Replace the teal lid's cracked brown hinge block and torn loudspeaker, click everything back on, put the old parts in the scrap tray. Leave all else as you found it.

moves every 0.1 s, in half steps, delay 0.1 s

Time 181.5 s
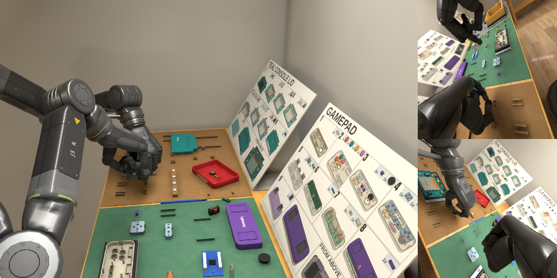C524 R452603429500600500583500556000t521544580i517547624m506543574r490540566l478538560e432594348 L451625468500600500447500585001t518465606i518443608m506456563r490459556l478458551e378600526

L476502604499510502500
L477508595500510500500
L479514578500508500500
L485518562500506500500
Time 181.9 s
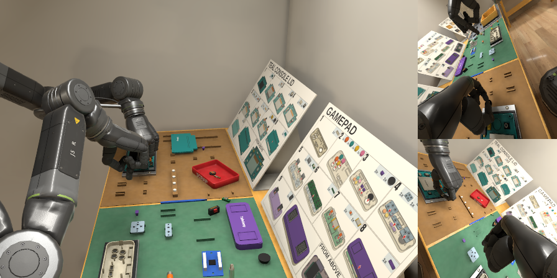C524 R452603429500600500583500556000t521544580i517547624m506543574r490540566l478538560e432594347 L447626487500600499453501588001t518465606i518443608m506455563r490457556l478458551e369597536

L489520541500504500500
L494520523
L497516505502502501500
hold
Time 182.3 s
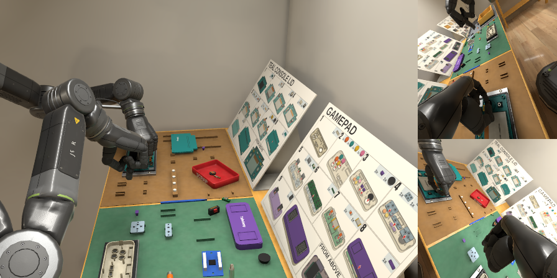C524 R452603429500600500583500556000t521544580i517547624m506543574r490540566l478538560e432594347 L445630495500600499455501589001t518465606i518443608m506455563r490457556l478458551e365596540

hold
hold
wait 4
L499498497
hold
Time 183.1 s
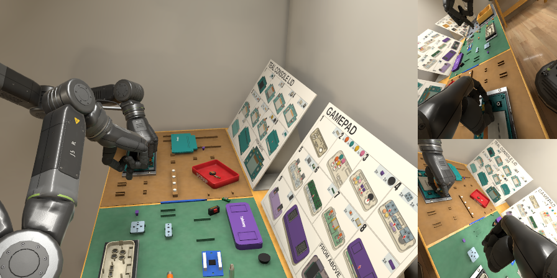C524 R452603429500600500583500556000t521544580i517547624m506543574r490540566l478538560e432594348 L445631495500600500455500589001t518465606i518443608m506455563r490457556l478458551e365597539

hold
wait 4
L497504501
L497510501
L497512501
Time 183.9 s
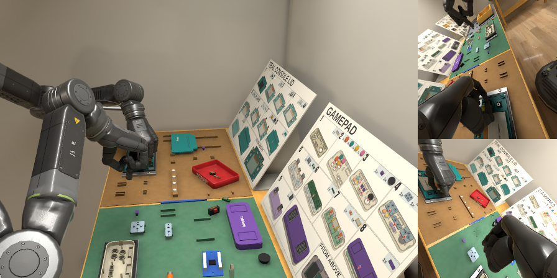C524 R452603429500600500583500556000t521544580i517547624m506543574r490540566l478538560e432594348 L445631494500600500455500589001t518465606i518443608m506455563r490457556l478458551e365597539

L499508502
L499506502
hold
L498502499
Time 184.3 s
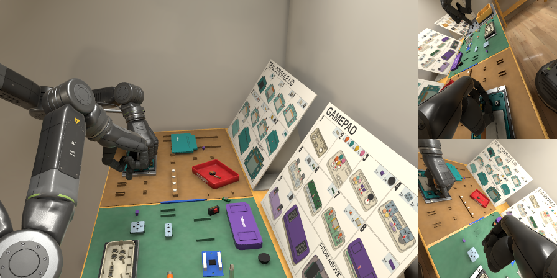C524 R452603429500600500583500556000t521544580i517547624m506543574r490540566l478538560e432594348 L445633495500600500455500589001t518465606i518443608m506455563r490457556l478458551e364597539

hold
hold
L500502500
hold
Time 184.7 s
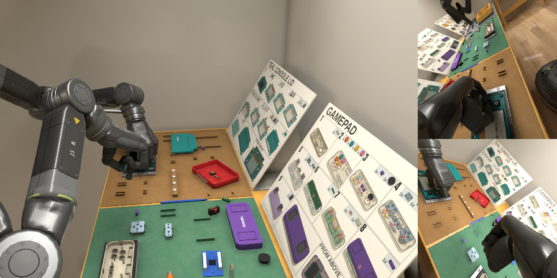C524 R452603429500600500583500556000t521544580i517547624m506543574r490540566l478538560e432594348 L445633495500600500455500589001t518465606i518443608m506455563r490457556l478458551e364597539

L499502502
hold
L496502502
hold
L496502499
hold
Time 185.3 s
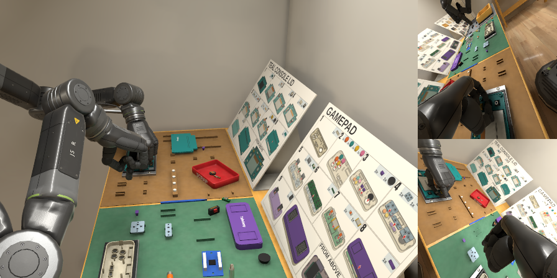C524 R452603429500600500583500556000t521544580i517547624m506543574r490540566l478538560e432594347 L445633495500600500455500589002t518465606i519443608m506455563r490457556l478458551e364597539

L497502498
hold
L499502497
hold
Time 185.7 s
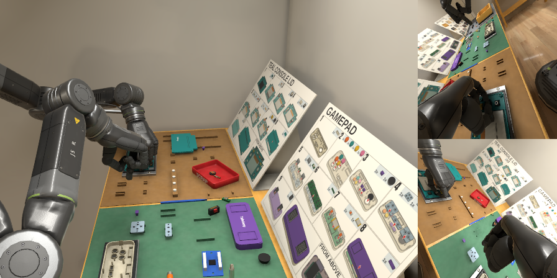C524 R452603429500600500583500556000t521544580i517547624m506543574r490540566l478538560e432594348 L445633495500600500455500589002t518465606i518443608m506455563r490457556l478458551e364597539

L500502500
hold
L499502502
L498502503
hold
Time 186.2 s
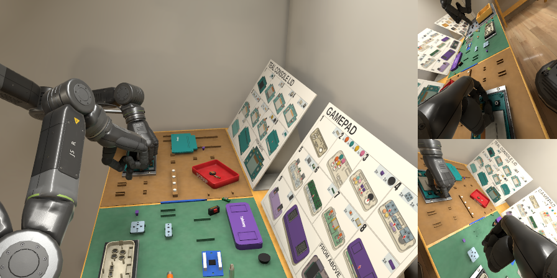C524 R452603429500600500583500556000t521544580i517547624m506543574r490540566l478538560e432594348 L445633495500600500455500589002t518465606i519443608m506455563r490457556l478458551e364597539

L497502501
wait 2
Lt500498499i500502499
Lt501500500i500501500
Lt500501500i500499500
Lt500502500i500498500
Lt500503500i500497500
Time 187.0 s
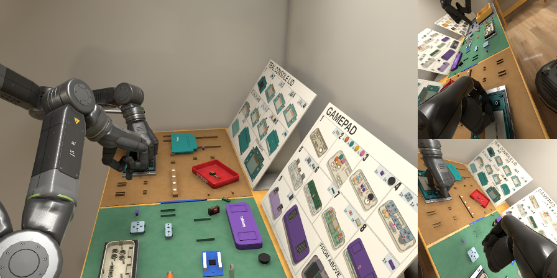C524 R452603429500600500583500556000t521544580i517547624m506543574r490540566l478538560e432594348 L445634495500600500455500589002t518466606i519443608m506455563r490457556l478458551e364597539

hold
Li500497501
Lt500502501i499498501
L498496499t500502501i499498501
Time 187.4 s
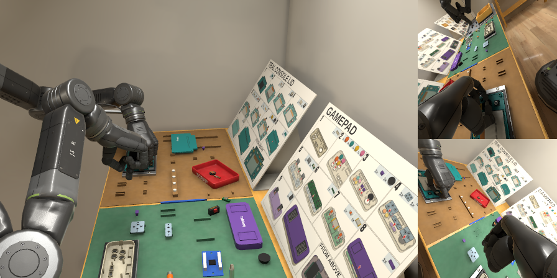C524 R452603429500600500583500556000t521544580i517547624m506543574r490540566l478538560e432594348 L445634495500600500455500589005t518468606i519441607m506455563r490457556l478458551e364597539

L498492499
L500486500t500502501
L500480500
L499474502t500499500i500499500m500501503r500502502l500501502
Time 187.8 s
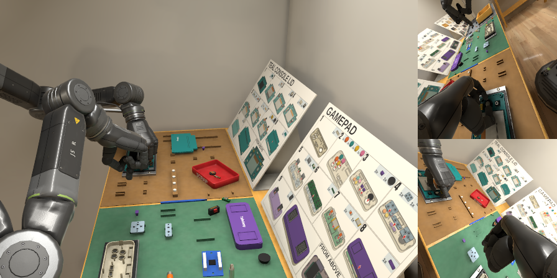C524 R452603429500600500583500556000t521544580i517547624m506543574r490540566l478538560e432594348 L445633495500600500455500589008t518469607i518439608m506455563r490457556l478458551e364597539

L497470501t500498500m500500506r500501504l500501503
L498468499m500500506r500503505l501502506
L498470499m500500506r500501506l500501504
L500478500m500500502
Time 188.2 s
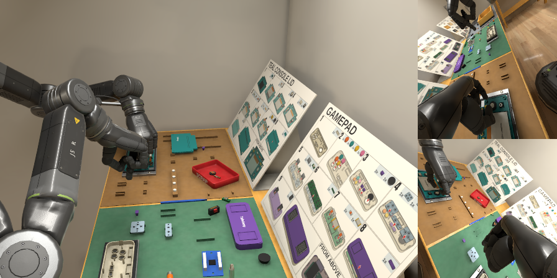C524 R452603429500600500583500556000t521544580i517547624m506543574r490540566l478538560e432594348 L445627495500600500455500589007t518468607i518438608m506455569r490459560l478460555e365596540

L499488502i500501500m500500502r500500504l500500502
Lm500500502
Lr500500502
L498498499m500500502l501500501
Lr500500501
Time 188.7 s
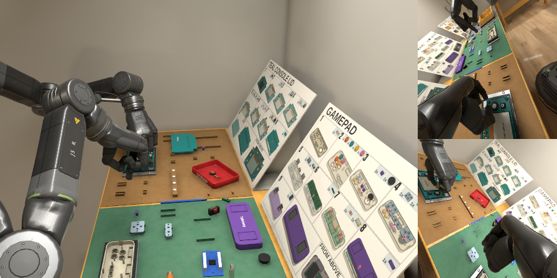C524 R452603429500600500583500556000t521544580i517547624m506543574r490540566l478538560e432594348 L445625495500600500455500589006t518468607i518439608m506456572r490460565l478460558e366595541

Lm500500501l500500501
Lm500501501
Ll500501501
hold
Lm500500501
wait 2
Lt500500501i500498502
Lt500506508i499490511m499499510
Lt500522516i500474517m498486534
Lt500537516i504462514m499457548
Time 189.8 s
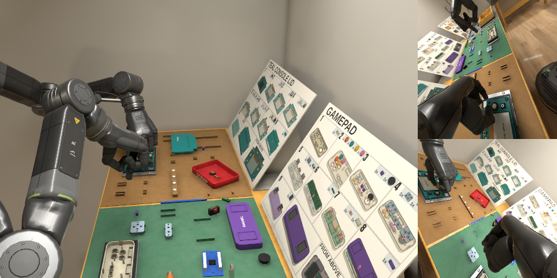C524 R452603429500600500583500556000t521544580i517547624m506543574r490540566l478538560e432594348 L445625495500600500455500589008t518469609i518436612m506457576r490460566l478461559e366595541

Lt499534509i504469505m501442539
Lt498525500i506485499m502456517
Lt498511498i503494498m501475502
Lm500489499
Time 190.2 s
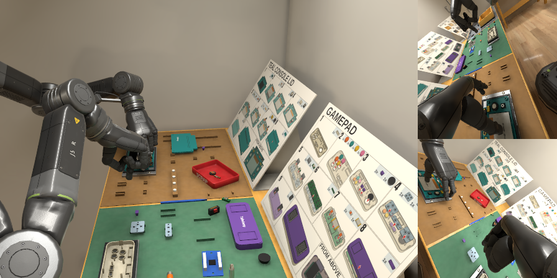C524 R452603429500600500583500556000t521544580i517547624m506543574r490540566l478538560e432594348 L445625495500600500455500589090t517507624i521400626m506405626r490460566l478461559e366595541

Lm500493500
hold
hold
L501492506500494500500t500499500i501499500m500501500
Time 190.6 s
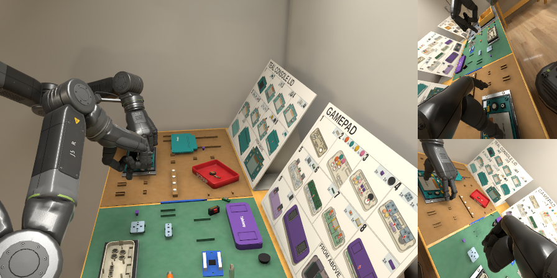C524 R452603429500600500583500556000t521544580i517547624m506543574r490540566l478538560e432594348 L445625495500600500455500589096t515512623i523397625m506394625r490460566l478461559e366595541

L508488513498488499500t500491503i500503501m500505501r500500499l500500499
L517486526498478499500t500499500i501500500m500502500r500500501l501500500
L523488537500470500500t500499501m500503500r500500501
L528488548500464500500r500500501
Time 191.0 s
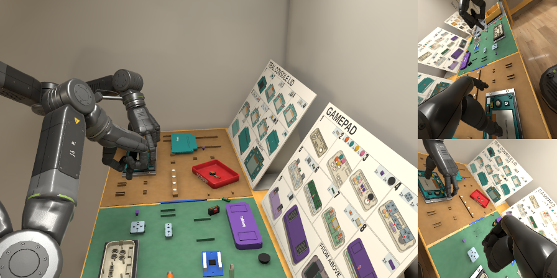C524 R452603429500600500583500556000t521544580i517547624m506543574r490540566l478538560e432594348 L447623498500600499446501584095t515508624i524399626m506397626r490460566l479461559e365594541

L533490551500460500500
L536492553500458500500
L536496553501458498500
L534496554501460498500
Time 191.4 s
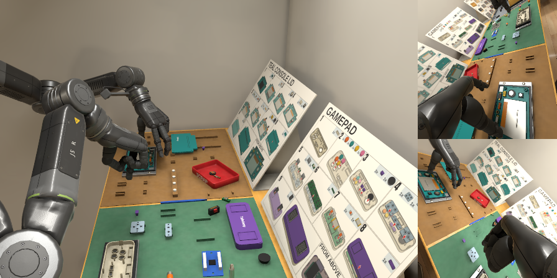C524 R452603429500600500583500556000t521544580i517547624m506543574r490540566l478538560e432594348 L454622508500600499426501567096t515509624i524399626m506398625r490460567l479461559e365593542

L534498554501458498500
L534496554500458500500
L536498553501458498500
L536500553501460498500
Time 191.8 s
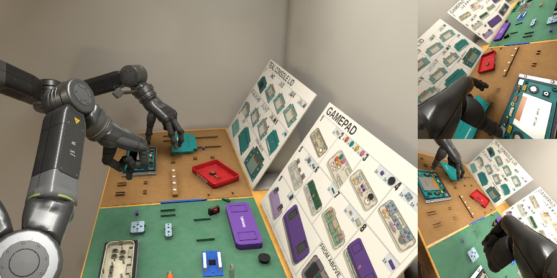C524 R452603429500600500583500556000t521544580i517547624m506543574r490540566l478538560e432594348 L461622519500600499410501544096t515509624i524399626m506398625r490460567l479461559e366592543

L535502552501460498500
L535502552500458500500
L533502551501458498500
L533506548501460498500
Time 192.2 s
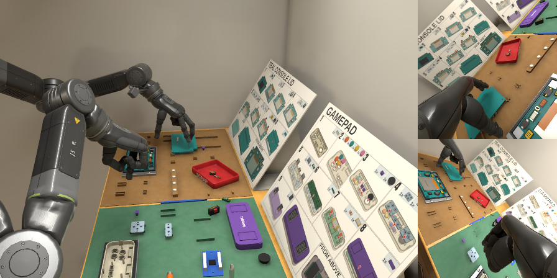C524 R452603429500600500583500556000t521544580i517547624m506543574r490540566l478538560e432594348 L468623530501600499401501517096t515509624i524399626m506398625r490460567l479461559e368592542

L529508543501464498500
L523512537500470500500
L517512528501476498500
L510516514501486498500
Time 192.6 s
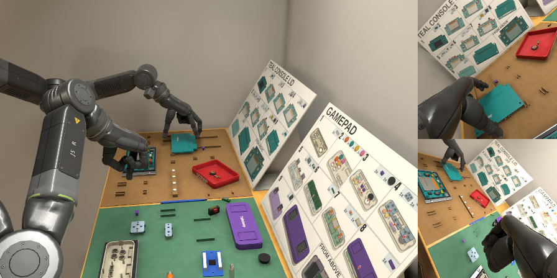C524 R452603429500600500583500556000t521544580i517547624m506543574r490540566l478538560e432594348 L474625538501600499400501494096t515509624i524399626m506398625r490460567l479461559e372591539

L502516504
L498512499
hold
hold
